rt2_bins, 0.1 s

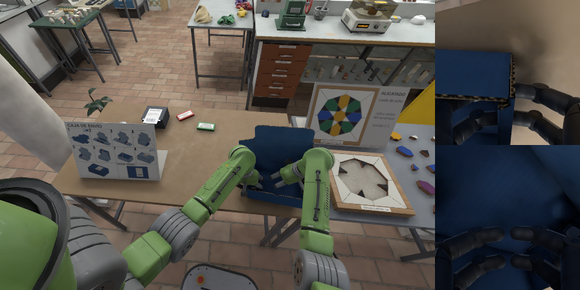R 537 -153 67, 18 25 -95, -62 78 9, 5, tips 18 -10 130, 18 11 130, -18 10 130, -18 -11 130. L 506 -40 24, 13 -23 -97, 5 97 -22, 5, tips 18 10 127, 18 -11 126, -18 -12 127, -18 10 128. Base. Camera 107 16 795, 60 14 -79, 22 -97 0

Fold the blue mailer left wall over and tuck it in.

0 130 135 134 141 134 111 245 128 128 128 128 128 128 128 128 128 128 128 128 128 128 128 128 128 128 255 128 128 128 128 128 128 128 127 128 128 128 128 128 128 128
